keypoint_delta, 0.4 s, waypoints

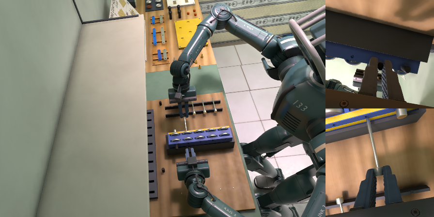R -5 883 688, 2 94 -34, -100 0 -6, 13. L 7 884 505, -6 34 94, -100 0 -6, 9. Base. Camera 969, -8 77 63, 99 11 0

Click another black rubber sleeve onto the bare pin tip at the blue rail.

R502500474487500501512500502 L500500500505500500496500500
